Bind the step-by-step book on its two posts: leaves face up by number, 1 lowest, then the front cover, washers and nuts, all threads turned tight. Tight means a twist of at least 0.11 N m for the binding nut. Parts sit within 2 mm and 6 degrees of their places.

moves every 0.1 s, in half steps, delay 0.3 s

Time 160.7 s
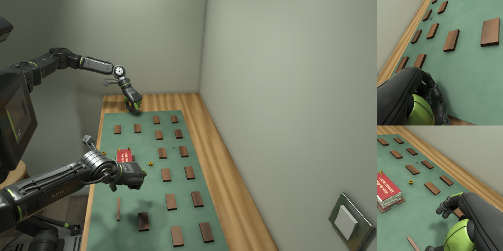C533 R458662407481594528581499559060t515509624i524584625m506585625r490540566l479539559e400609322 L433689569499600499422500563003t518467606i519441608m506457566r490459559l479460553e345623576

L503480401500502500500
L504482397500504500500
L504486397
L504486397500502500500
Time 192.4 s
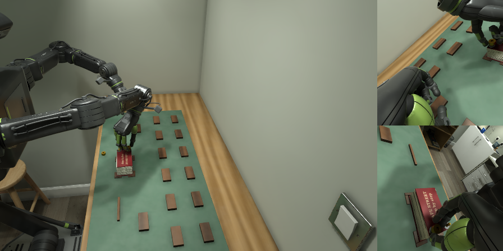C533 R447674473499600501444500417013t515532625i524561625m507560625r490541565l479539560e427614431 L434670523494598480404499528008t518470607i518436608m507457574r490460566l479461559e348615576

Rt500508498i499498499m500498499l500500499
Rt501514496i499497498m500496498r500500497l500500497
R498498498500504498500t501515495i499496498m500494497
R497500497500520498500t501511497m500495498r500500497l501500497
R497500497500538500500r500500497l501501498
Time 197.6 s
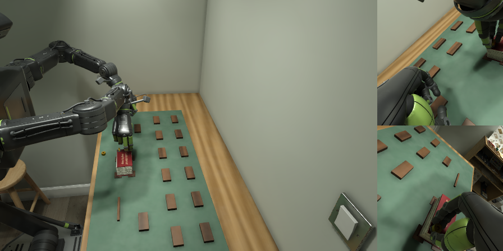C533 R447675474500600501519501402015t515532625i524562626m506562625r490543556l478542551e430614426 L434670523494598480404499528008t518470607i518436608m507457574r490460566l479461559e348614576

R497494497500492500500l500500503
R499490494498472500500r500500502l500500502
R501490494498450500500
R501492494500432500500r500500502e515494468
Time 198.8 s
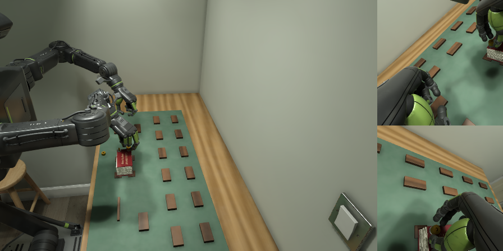C533 R448673473500600500599500485023t515528625i524566626m506566625r490541565l479539559e438610400 L434670523494598480404499528008t518470607i518436608m507457574r490460566l479461559e348614576

R499498496502400500500
R497500497502410500500e494494444
R500500498500418502500
R500498500500426502500
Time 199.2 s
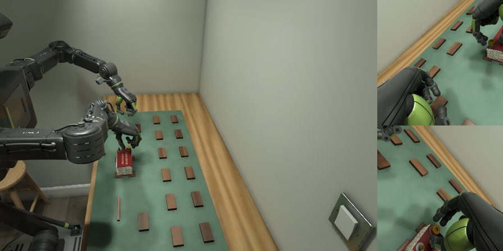C533 R448673473500600500579500562023t515528625i524566626m506566625r490541566l478539560e438610381 L434670523494598480404499528008t518470607i518436608m507457574r490460566l479461559e348614576

R502498498502434502500
R502498498500436500500
R502496498500434500500e504544507
R500498498502428500500
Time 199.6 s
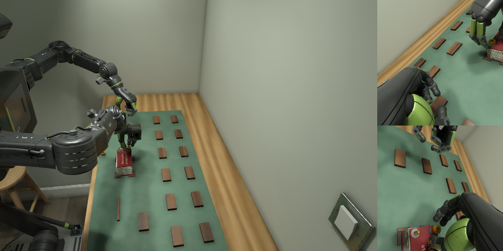C533 R447673473500600500530500595023t515528625i524566626m506566625r490541566l478539560e437609375 L434670523494598480404499528008t518470607i518436608m507457574r490460566l479461559e348615576

R500500498502424500500
R498498498500414500500
R498498498500402500500
R498498498500394500500
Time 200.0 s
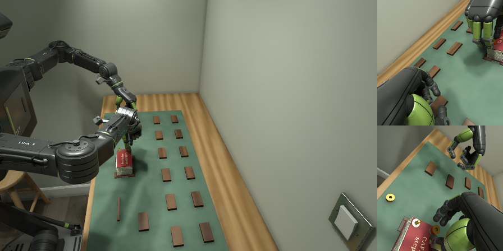C533 R448673473500600501478500598023t515528625i524566626m506566625r490541566l478539560e438619379 L434670523494598480404499528008t518470607i518436608m507457574r490460566l479461559e348614576

R498498498500392500500e491500608
R498498498500394498500
R500498498500394498500
R499498496500392498500
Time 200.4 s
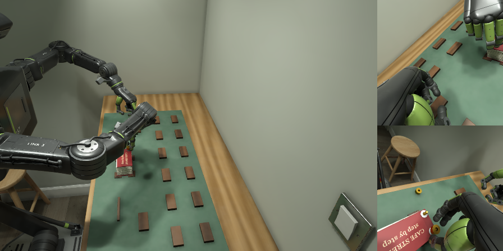C533 R448673473499600501412499548023t515528625i524566626m506566625r490541566l478539560e438624398 L434670524494598480404499528008t518470607i518436608m507457574r490460566l479461559e348614576

R499498496500392498500e462476607
R499498496499398496500e464462586
R501498496499406496500e467456565 Le502500498
R501500496500422498500
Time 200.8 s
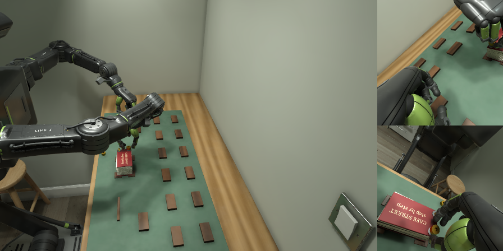C533 R447674473498600502405499470023t515528625i524566626m506566625r490541566l478539560e432621422 L434670524494598480404499528008t518470607i518436608m507457574r490460566l479461559e348615576

R501506494498440498500e483484526
R499500496500462498500
hold
R499500496500496500500
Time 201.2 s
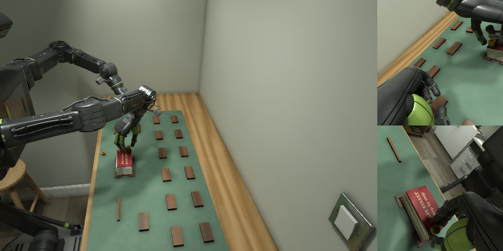C533 R447674473499600501434500425023t515528625i524566626m506566625r490541566l478539560e427614431 L434670523494598480404499528008t518470607i518436608m507457574r490460566l479461559e348615576

hold
R498498498
Rt500502500i500497500m500499500
Rt500506500i500493500m500495500
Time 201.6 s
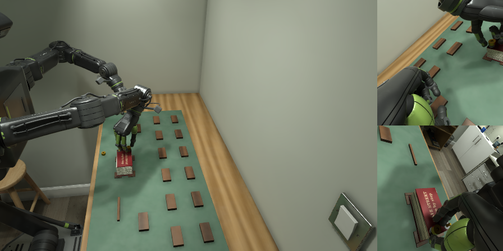C533 R448675473499600501444500417023t515528625i524566626m506566625r490541566l478539560e427613431 L434670523494598480404499528008t518470607i518436608m507457574r490460566l479461559e348615576

Rt500506500
Rt500506500i500493500m500495500
Rt500501500i500493500m500495500
Ri500494499m500495500
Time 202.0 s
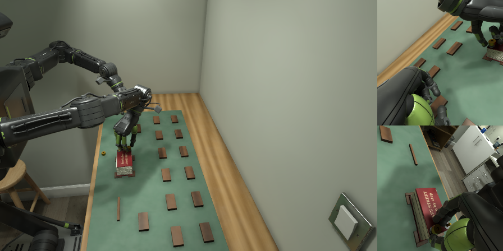C533 R447675473499600500444500417016t515531625i524562626m506563625r490541566l478539560e426613432 L434670523494598480404499528008t518470607i518436608m507457574r490460566l479461559e348615576

Rt500500499i500498499m500497500
Rt500510498i499495498m500498499l501500499
Rt501516496i498493498m500497498r500500497l501500497
Rt501517495i498492497m500495497
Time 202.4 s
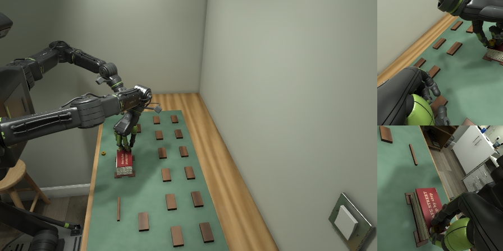C533 R447675473499600500444500417011t515532625i524557626m506558626r490541566l478539560e426613432 L434670523494598480404499528008t518470607i518436608m507457574r490460566l479461559e348615576

Rt501513496m500496497r500500497l501500497
R497498497500512500500t501512496r500500497l501500497
R495500497500530500500
R495500497502548500500r500500497l500500498
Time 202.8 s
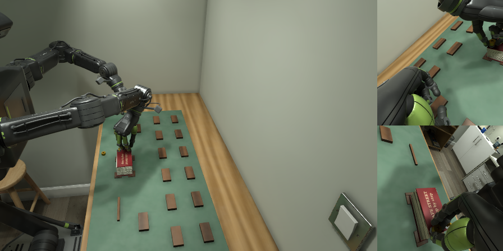C533 R448675473499600500444500417008t515534625i524557626m506558625r490540563l479539557e426613432 L434670524494598480404499528008t518470607i518436608m507457574r490460566l479461559e348615576

R496500499502562500500t503512497i498493498r500501497l500500498e514530479 Le500500502
R498500498500576500500t503513496i498492498m500495499l500501498
R498500498500586500500t503514495m500495498r500501498l500501498
R496500499500592500500t503516495i498491497m500494498r500501498
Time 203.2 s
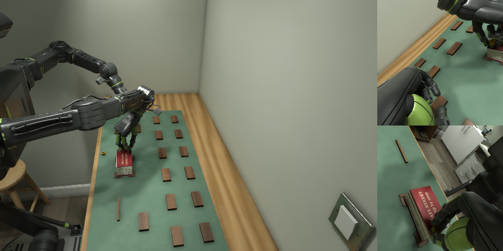C533 R448675473500600501423501436009t514534625i524556626m506559625r490540560l479539554e428617428 L434670523494598480404499528008t518470607i518436608m507457574r490460566l479461559e348615576

R496500499502594500500i498490496l500501499e533506409
R498500498502594500500r499501499
R498498498502592500500r499501499l500501499
R498498498502592500500l500501499e515496400
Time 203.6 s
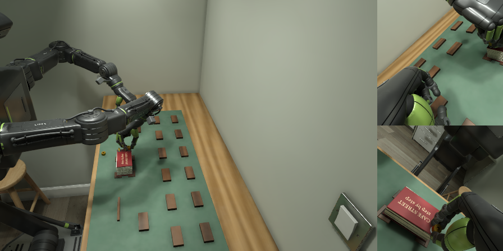C533 R448675473500600500400500505008t515534625i525556626m506558625r490542557l479540552e435620413 L434670523494598480404499528008t518470607i518436608m507457574r490460566l479461559e348615576

R498500498502594500500 Le502502500
R498500500500594500500t503512497i497494498m500496499e503478413
R498498500500592502500
R498498500502588500500t503514496i498493498m500496498e496456444
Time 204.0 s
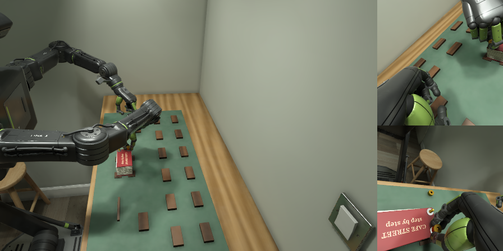C533 R448675473501600500427501569008t515534625i525555626m506558625r490543556l478542551e439619391 L435670523494598480404500528008t518470607i518436608m507457574r490460566l479461559e348614576

R500500500502578500500t504517495i498492497e492438465
R500500498502570502500t504518494i498491497m499495497r500501500
R498500498500562500500t503515495i498492497m499496498
R498498500500552500500t503516495m500495498
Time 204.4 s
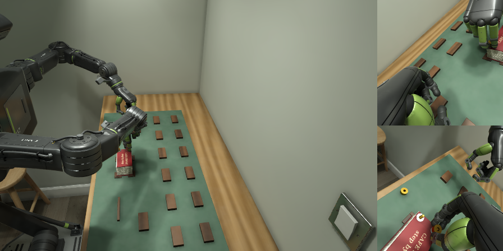C533 R448674473501600500477500597009t515533625i524556626m507558625r490543556l478542551e438609379 L434670523494598480404500528008t518470607i518436608m507457574r490460566l479461559e348615576

R498498500500550500500t503517495i498491497m500495498e491444523
R496500501500550500500t504517494e499484513
R494500501500558500500e510536498
R494500501500568500500e514560499
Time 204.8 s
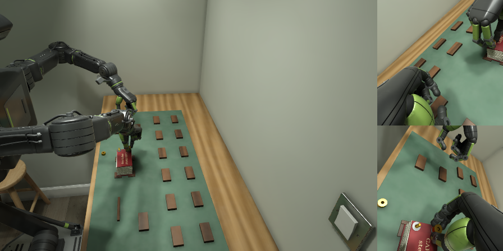C533 R448675474500600501521499598008t515534625i525555626m506558625r490543556l478542551e435595382 L434670523494598480404500528008t518470607i518436608m507457574r490460566l479461559e348615576

R497500503500578500500
R497500503500586500500
R496498501500592500500e503510569
R496498501500594500500
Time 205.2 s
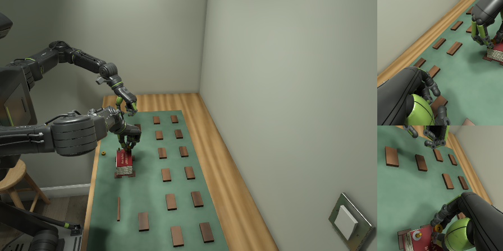C533 R447675474500600501563500578007t514535624i525555626m506559625r490543556l478542551e437602383 L435670523494598480404499528008t518470607i518436608m507457574r490460566l479461559e348615576

R496498501498594500500t506516495i497491496m500492497e495508587
R496498499498596500500
R498498498498594500500e488518583
R496498501498596500500e488546574
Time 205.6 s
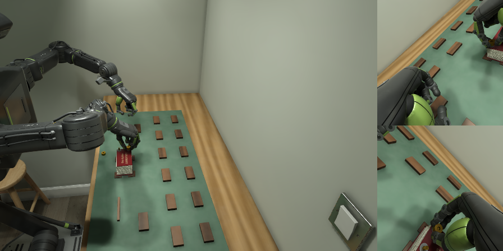C533 R447675474500600502598500520007t514535624i525555626m506559625r490543556l478542551e437604398 L434670523494598480404499528008t518470607i518436608m507457574r490460566l479461559e348615576

R496496501500594500500e489578562
R498498498500596502500
R497498497498590502500e480526556
R497498497498582502500e479494554
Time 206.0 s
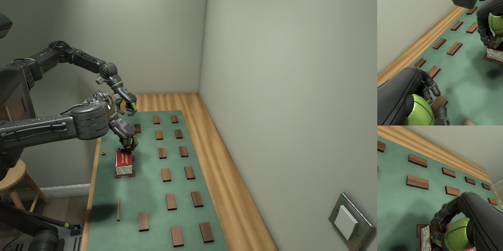C533 R447675474501600502587500451008t516535624i525556626m506559625r490543556l478542551e435614413 L434670523494598480404499528008t518470607i518436608m507457574r490460566l479461559e348615576

R498498498498572502500e479484546 Le500498498
R498498498500556502500e485486532
R498496498500538502500 Le502502500
Rt503515495i497489496m500493497e494498510
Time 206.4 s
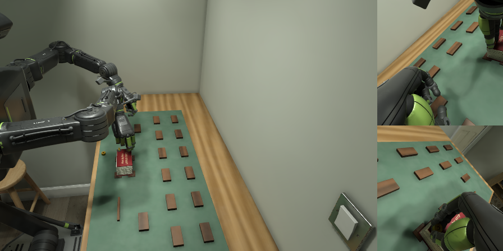C533 R447675474501600501541501409008t516535624i525556626m506559625r490543556l478542551e431615423 L434670523494598480404499528008t518470607i518436608m507457574r490460566l479461559e348614576

hold
hold
hold
Rt501508498i498494498m500497499
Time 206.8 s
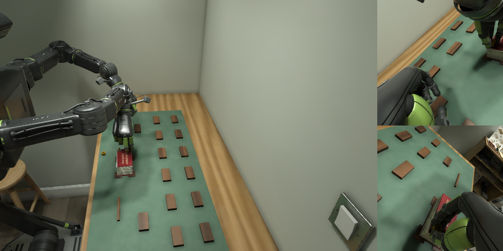C533 R448675474500600501519501402008t517535625i525557626m506558625r490543556l478542551e430614426 L434670523494598480404499528008t518470607i518436608m507457574r490460566l479461559e348614576

R496498499t499500500i500499500m499500500
Rt500498500i500502500m500502500
Rt500496500i500504500m500504500
Rt500493500i501512500m501508500r500499502l500499501
Rt499495500i500509499m500508500r500498505l501498505
Ri498505499m500502500r500499504l500499504
